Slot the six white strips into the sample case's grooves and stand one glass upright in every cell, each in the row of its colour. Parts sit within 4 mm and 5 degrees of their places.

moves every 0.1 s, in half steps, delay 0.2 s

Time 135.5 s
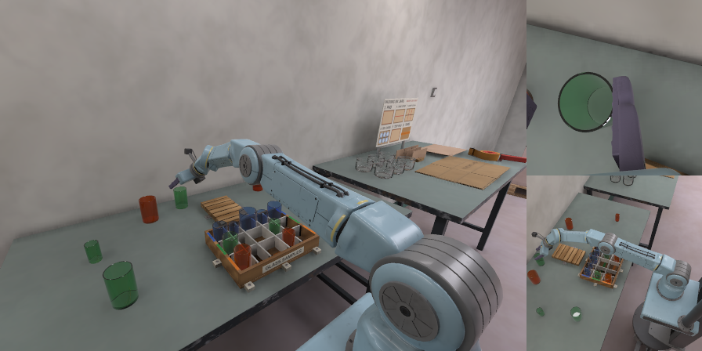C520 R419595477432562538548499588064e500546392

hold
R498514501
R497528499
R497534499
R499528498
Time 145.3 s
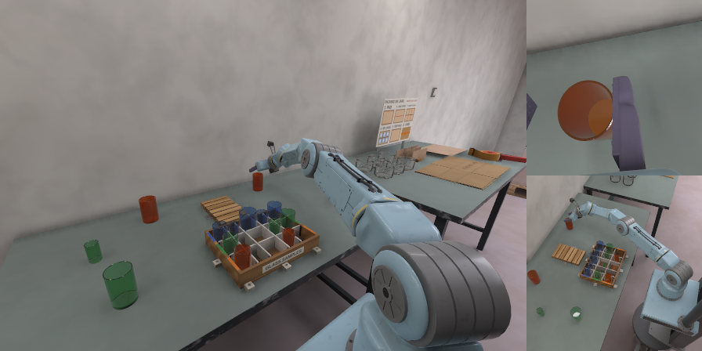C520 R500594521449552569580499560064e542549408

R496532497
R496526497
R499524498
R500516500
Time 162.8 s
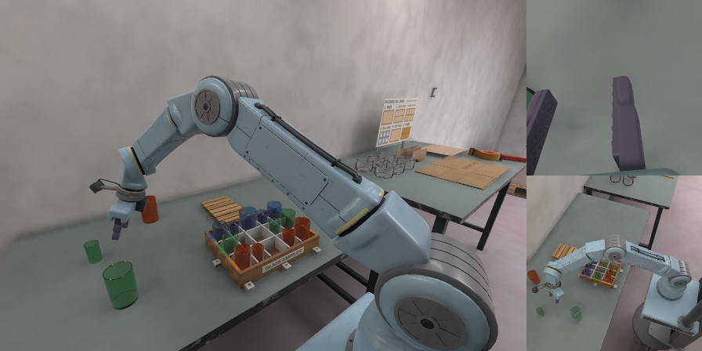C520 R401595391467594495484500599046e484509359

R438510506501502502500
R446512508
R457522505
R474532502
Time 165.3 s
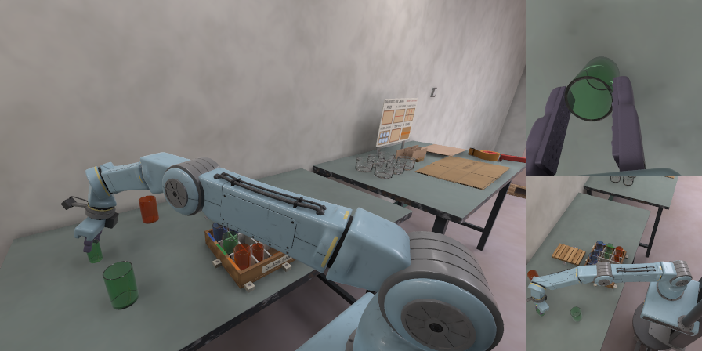C520 R379608392467594496487500599033e468546357

R523418501500498500500
R541416501
R558428503500496500500
R573446505
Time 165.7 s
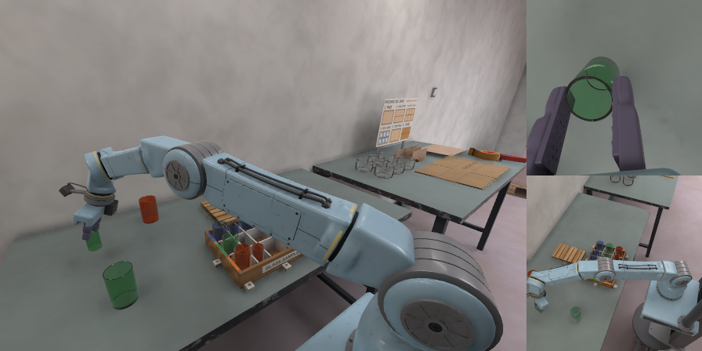C520 R381598392467594496486500599033e470534356

R585460507499496498500
R596474506499496498500e572410512
R603484507500496500500
R608492508500496500500
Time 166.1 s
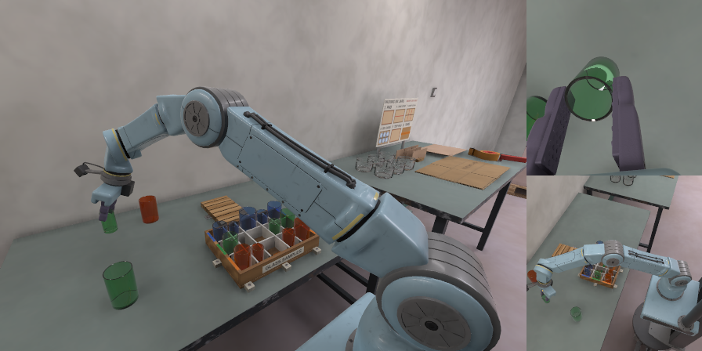C520 R397583393467594495483499599033e482510357

R607498509499496498500
R607502509499496498500
R607502509500496500500
R607500509500496500500
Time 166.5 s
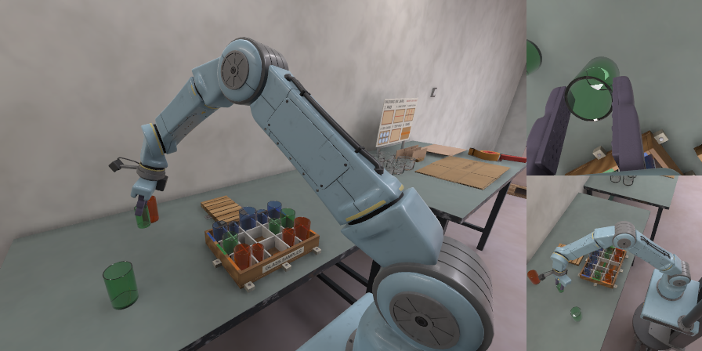C520 R421581395467594494481499598033e498494359

R608500511499496498500
R608500511
R608502511500496500500e573470509
R607502509500496500500e573474509
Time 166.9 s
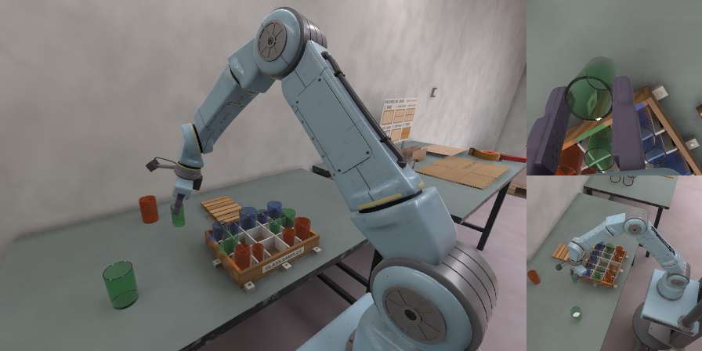C520 R445581397467594493478500598033e514484360

R608502511
R605504510500498500500
R600508510500496500500
R581514507
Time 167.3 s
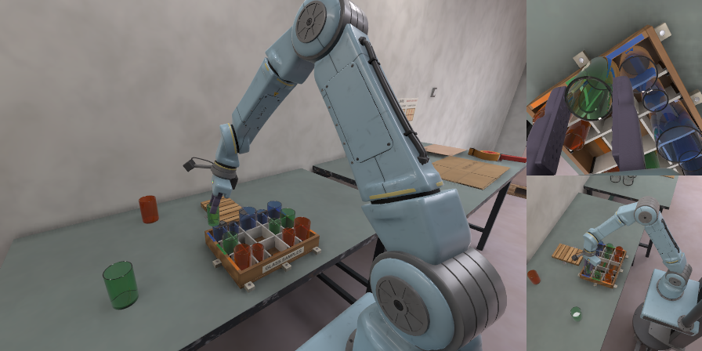C520 R469581399467594492476500597033e530478361

R555516505
R529512503
hold
hold
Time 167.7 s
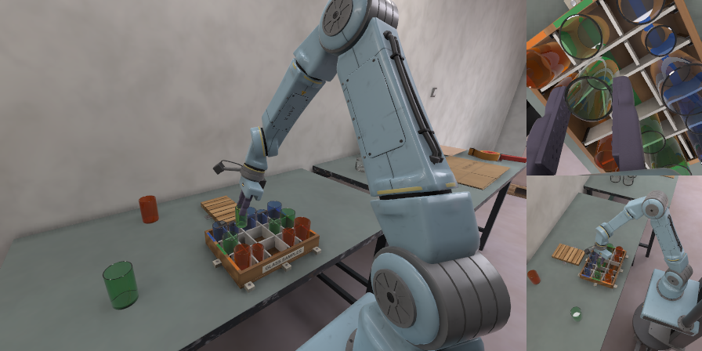C520 R485583401467594492474500597033e540476362

hold
R498514501
R498532501
R498546501
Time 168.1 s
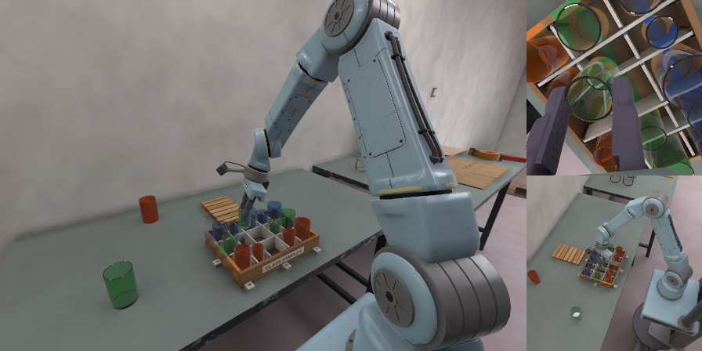C520 R488584401467594492474500597033e540476362

R500552500
R500548500
R500538500
R500540500
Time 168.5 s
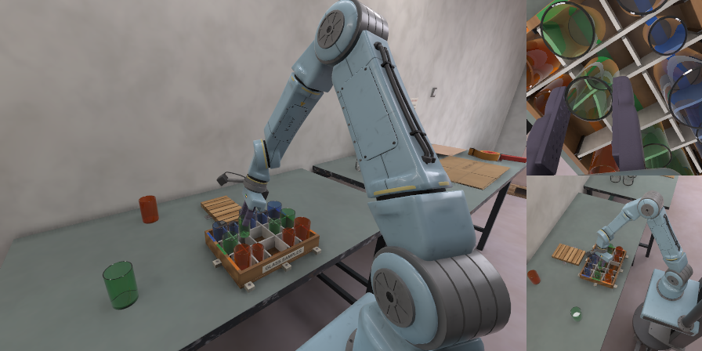C520 R487593401467594491474500597033e538480369

R500546500
R500538500
R500526500
R500514500
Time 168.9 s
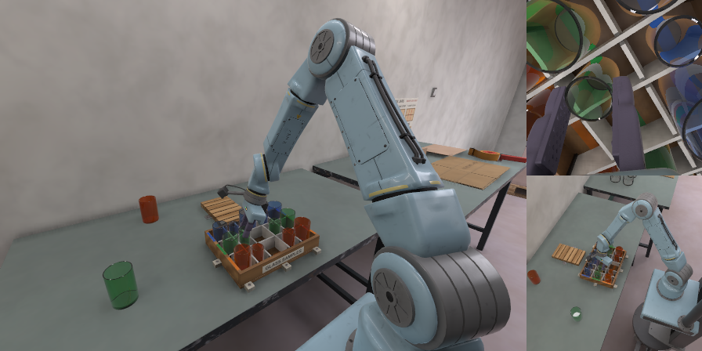C520 R487603401468594492474500597033e537486375

hold
hold
R500502500500500500510
R500502500502500499507
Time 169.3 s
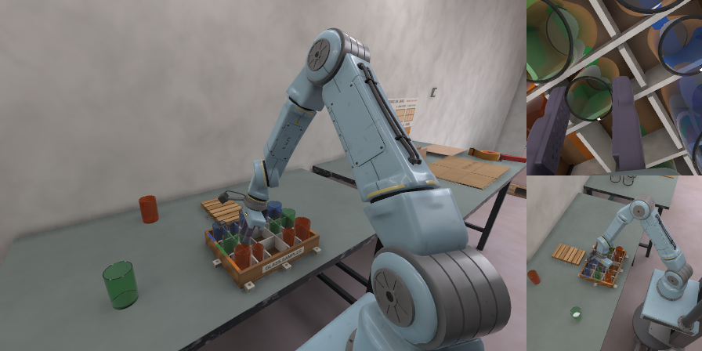C520 R487606401467594491474500597033e537488377

hold
hold
R500490500e508496498
R499472503e510486485
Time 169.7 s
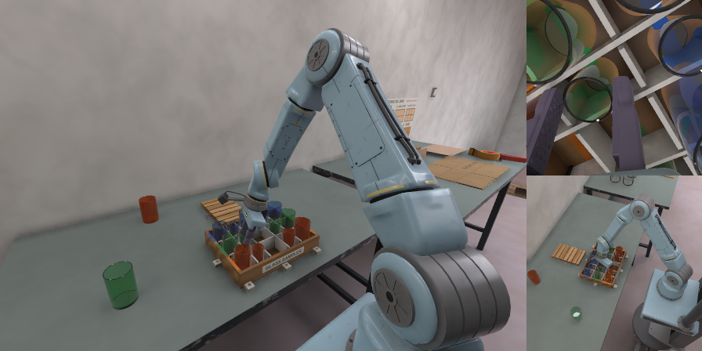C520 R487607401468594492474500597040e536488377

R493454499e503474471
R482446491e493468461
R461448478
R434456460
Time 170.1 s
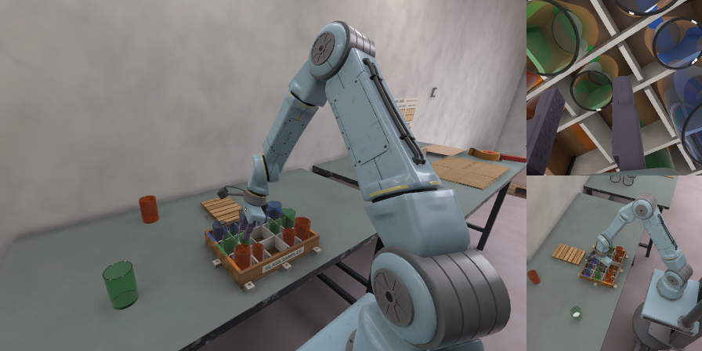C520 R487601401468594492474499597040e538485374

R417470449497500499530
R408482447
R408490447500502500500
R407496445
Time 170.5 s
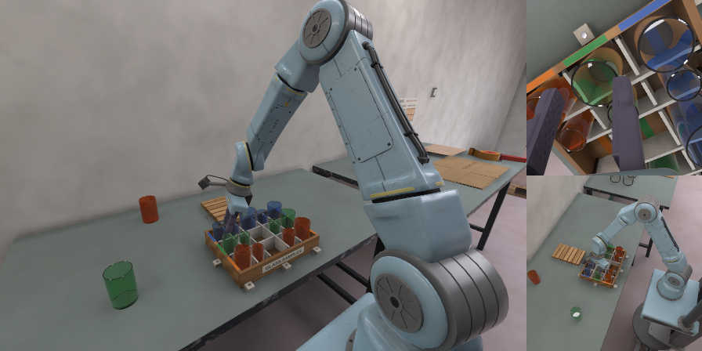C520 R476592395468594492474500597040e530480364

R407498443
R405500444500502500500
R407502443
R407502445
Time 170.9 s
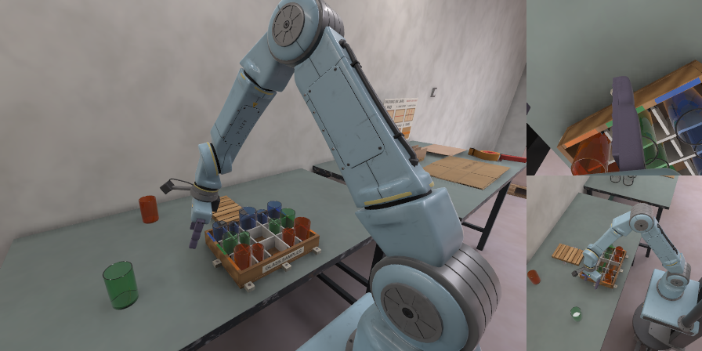C520 R456590383468594492475500597070e516481357

R407504445e441522470
R407508445498502501500
R422512455
R444516466
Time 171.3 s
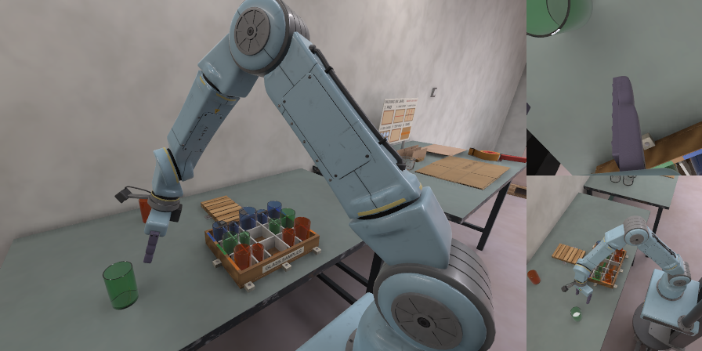C520 R435590371468594492476500597070e502485349

R470514482
R487506493
hold
hold
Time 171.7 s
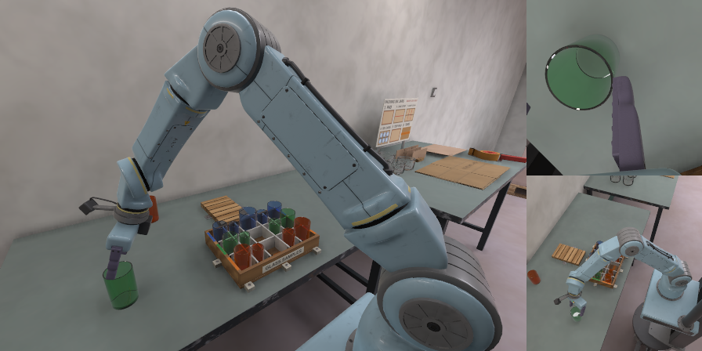C520 R419593362467594492477500597070e492490344

hold
R498512501
R495524503
R496530502
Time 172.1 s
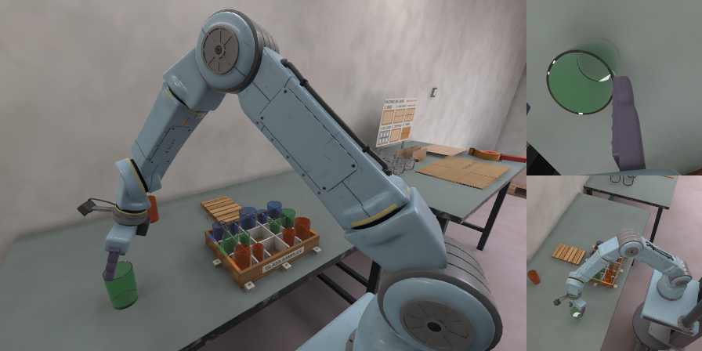C520 R419594362467594492477500597070e492490344

R500528500
R501528497
R501524497
R501514497
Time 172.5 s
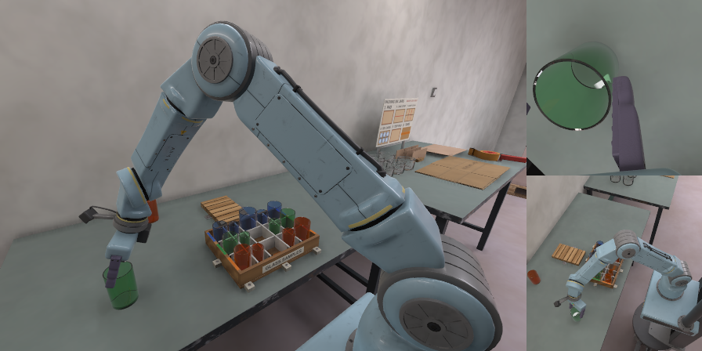C520 R418599362467594492477500597070e490493346

hold
hold
R500500500500500500460
R500500500500500500460
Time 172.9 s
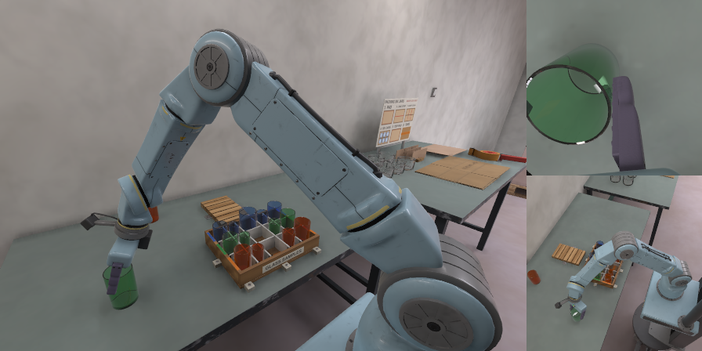C520 R419603362467594492477500597070e488495347

R500500500500500500460
R500500500500500500460
R500500500500500500490
R500500500500500500490
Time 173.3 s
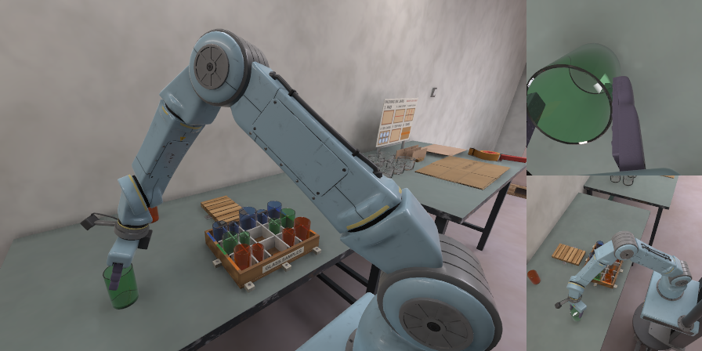C520 R419603362467594492477500597058e488495347

R500498500500500500490
R500482500
R501462502500502500500
R507434505500504500500
R516414509500506500500
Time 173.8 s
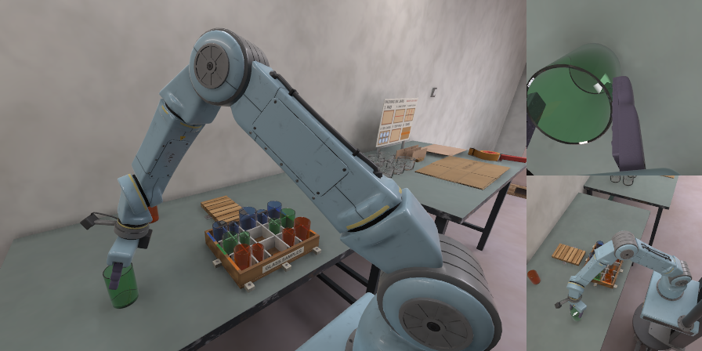C520 R419601362467594492477500597057e489494346

R533408519500506500500
R547414529502506499500
R563430542502508499500
R574450547500508500500
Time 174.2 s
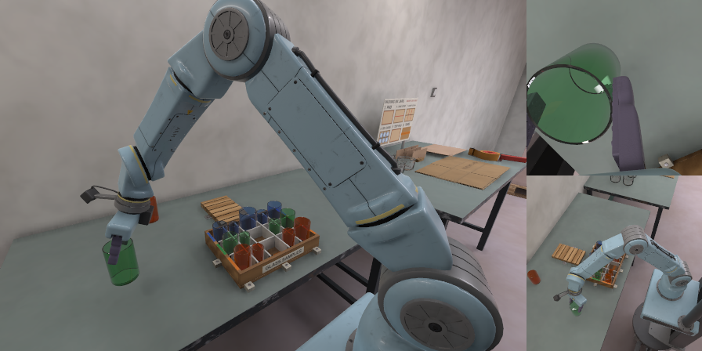C520 R422584364467594493481500598057e497484341

R584468553499508498500e565470516
R588482555499510498500
R589492557500510500500
R589496557500508500500
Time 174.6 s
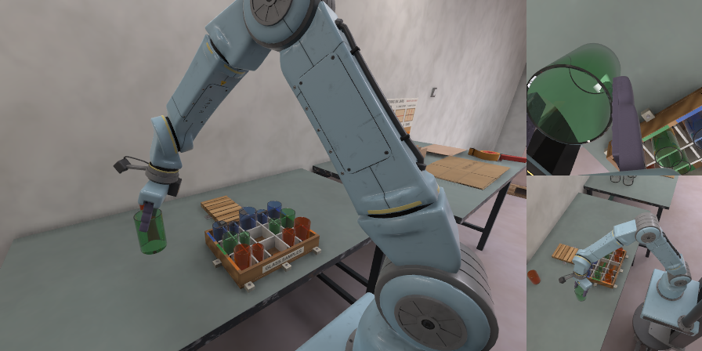C520 R438572374467594496487500599057e511475342

R592500558500508500500
R592500558500510500500
R592500558500510500500
R592500558500508500500
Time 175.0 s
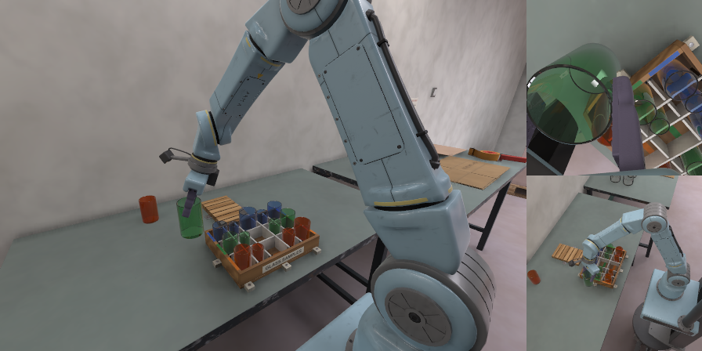C520 R458571387467594498493500600057e523472345

R592502558500508500500
R592502558500508500500
R589504557500508500500
R585508554500508500500
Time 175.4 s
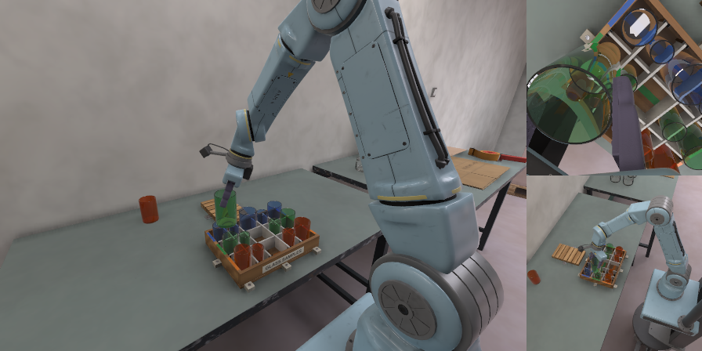C520 R479571399466594500500500600057e532470348

R567514541500506500500e530506527
R544516527
R521510514
hold
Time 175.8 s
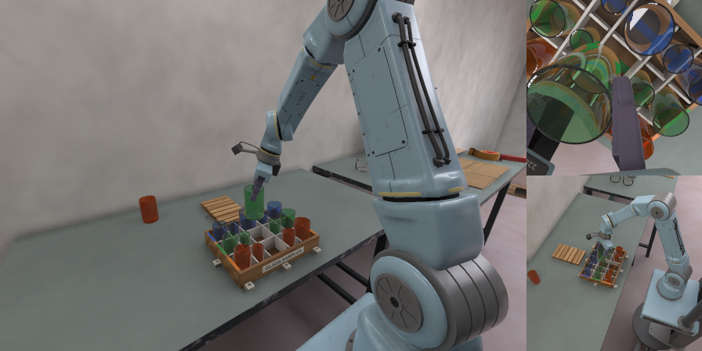C520 R496573410466594502505500600057e540471353

R500500500500502500500
hold
R500502500
R500512500499500498500
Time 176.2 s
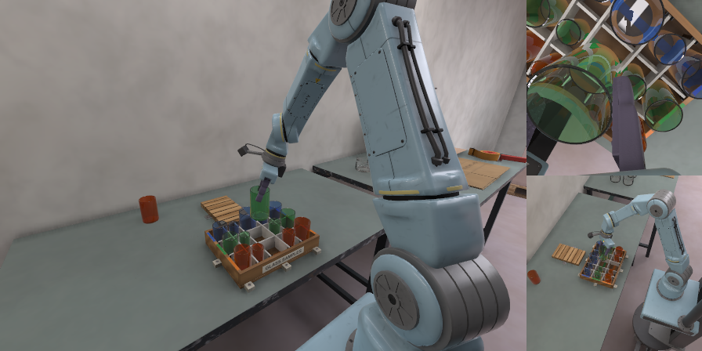C520 R500575412466594502506500600057e541471355

R500526500
R500540500
R500550500
R500552500
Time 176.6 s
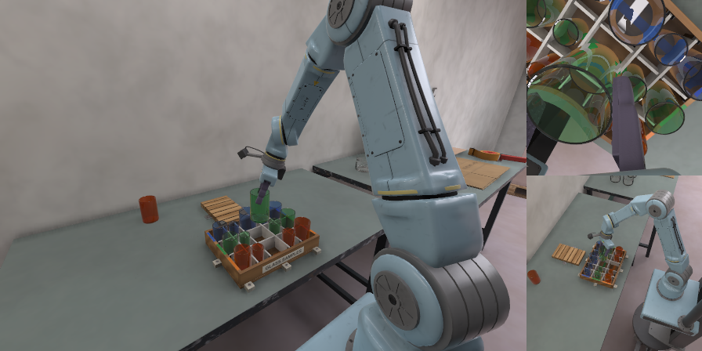C520 R500578412467594502507500600057e540472357

R500548500
R500540500
R501534502
R500536500
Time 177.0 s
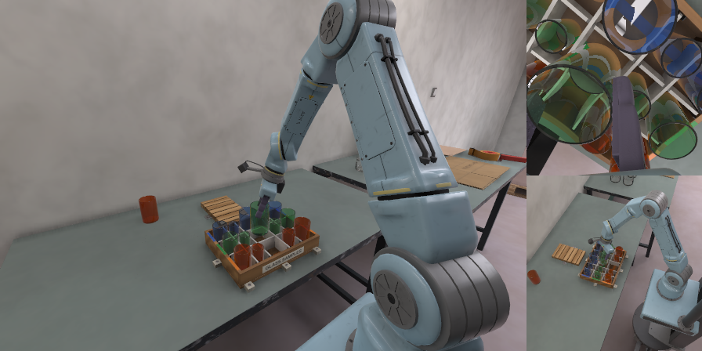C520 R500589412467594502507500600057e539477364

R500540500
R500534500
R500524500
R500512500
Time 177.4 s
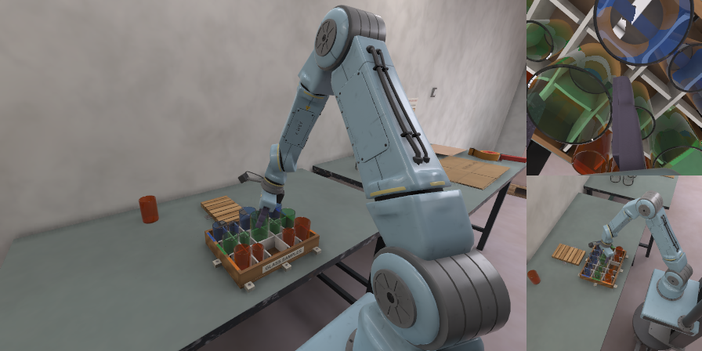C520 R500597412467594502507500600057e539482370

hold
hold
hold
R500502500502500499510
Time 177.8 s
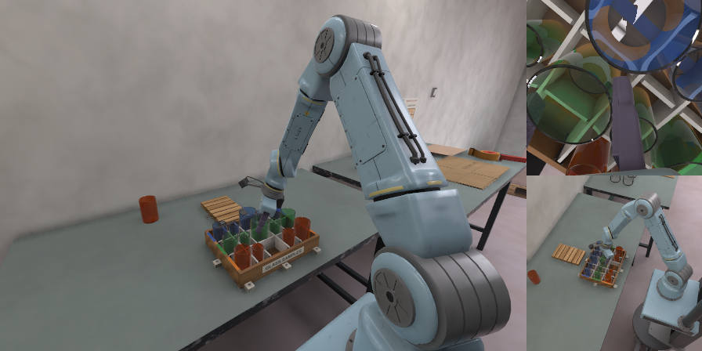C520 R500601412467594502507500600057e539483373

R500502500502500499507
hold
R499500498500500500500
R499490498
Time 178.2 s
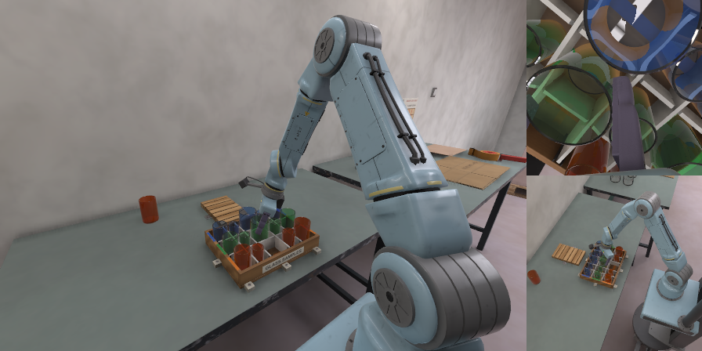C520 R500601412467594502507500600064e539484373

R500474500
R496462505
R488458507501500502500
R469464514500502504500
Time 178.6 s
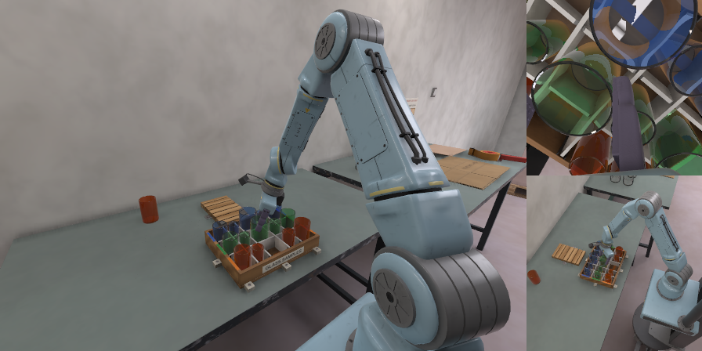C520 R500598412467594502507500600064e539482371

R438472524499504507500
R413482532500506509506
R402490534501508511500e464524517
R401494534502508512500
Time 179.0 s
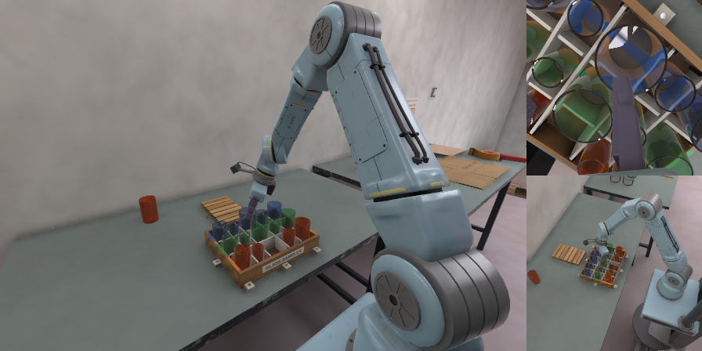C520 R490590416463593503509500600064e536480367

R402496536502508512500
R399498535502508512500
R400498537503508514500
R402498538503508514500
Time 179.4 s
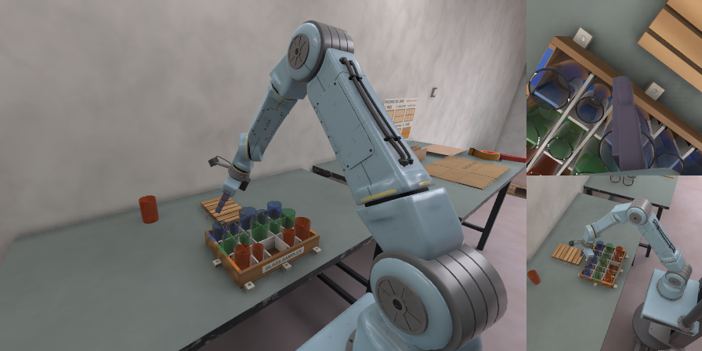C520 R471589423457590506514500599070e526486371

R402498538503510514500
R400500537503510514500
R402500536503508514500
R400500537505508513500
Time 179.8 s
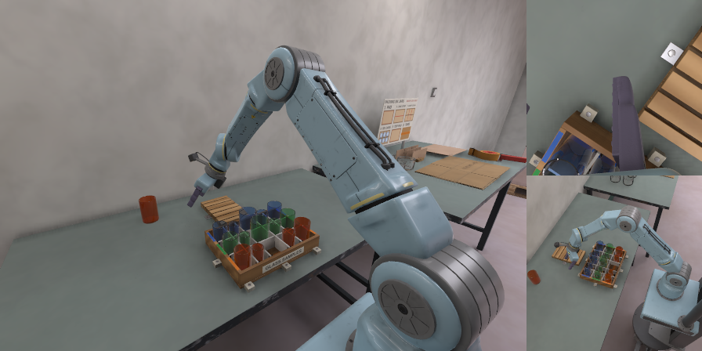C520 R449588432449585511520500598070e516495375

R402500538505510513500
R402500538505510513500
R402502541504508512500
R408506540504508512500
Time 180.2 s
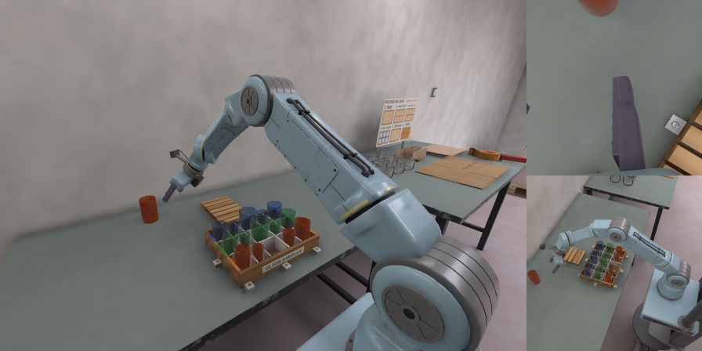C520 R425588440441579517527500596070e504507377

R421510535503506510500
R429512533502506508500
R445520525504506507500
R462524518
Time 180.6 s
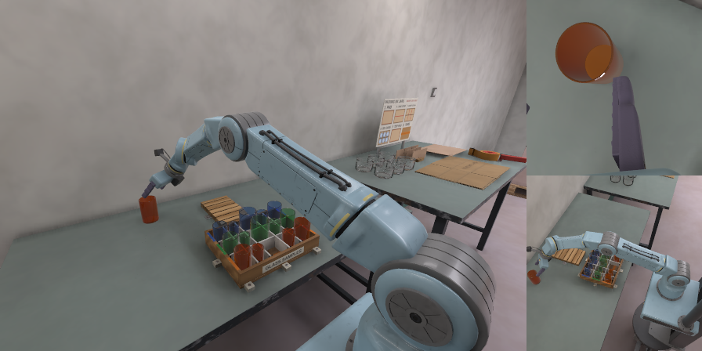C520 R405589448436574521532500595070e491525378

R481514512502502504500
hold
hold
R500500500
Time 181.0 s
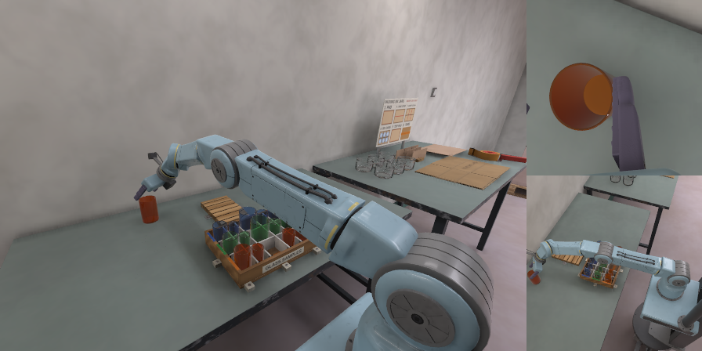C520 R398593451434572524534500594070e486542379

hold
R498512501
R496524502
R497532499
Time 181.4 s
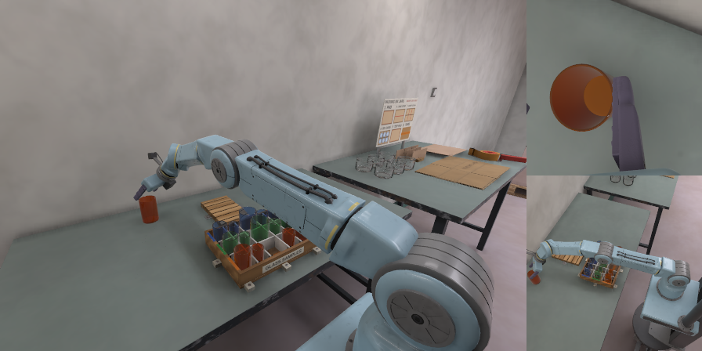C520 R397593451434571524534499594070e486542379

R498530496
R498526496
R499526498
R499516498
